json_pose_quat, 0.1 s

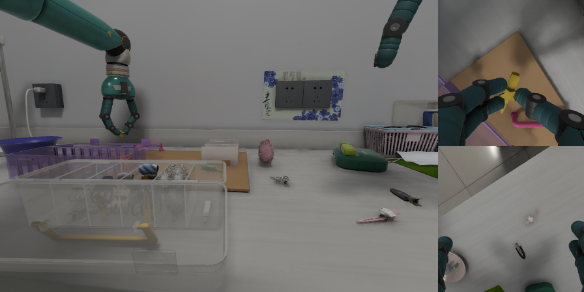R 438 -33 942, 0 0 -100, 0 100 0, 126, tips 0 -75 146, 12 74 147, -12 74 147. L 509 635 826, -1 3 -100, 99 -17 -1, 9, tips 0 13 145, 12 -12 147, -12 -14 147. Base. Head 34 10. Camera 163 52 885, 81 56 -17, 56 -83 0
{"right": {"position": [0.438, -0.033, 0.942], "rotation": [0.000, -0.001, -1.000, 0.000], "gripper": 0.126, "thumb": [0.000, -0.075, 0.146], "index": [0.012, 0.074, 0.147], "middle": [-0.012, 0.074, 0.147]}, "left": {"position": [0.509, 0.635, 0.826], "rotation": [0.014, -0.764, -0.644, -0.006], "gripper": 0.009, "thumb": [0.000, 0.013, 0.145], "index": [0.012, -0.012, 0.147], "middle": [-0.012, -0.014, 0.147]}, "base": [0.000, 0.000, 0.000], "head": [0.600, 0.174]}

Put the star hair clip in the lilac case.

{"left": {"position": [0.485, 0.628, 0.841], "rotation": [0.039, -0.670, -0.741, -0.015], "gripper": 0.000, "thumb": [0.000, 0.007, 0.143], "index": [0.012, -0.008, 0.145], "middle": [-0.012, -0.010, 0.145]}}
